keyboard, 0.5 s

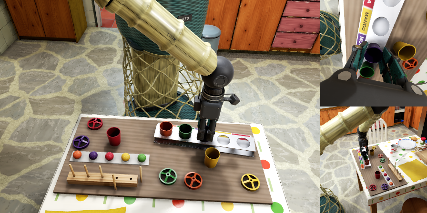R 160 625 560, 0 100 0, -16 0 -99, 42. Camera 1401, 1 68 73, 100 -2 0

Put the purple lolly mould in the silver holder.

> f6 x2
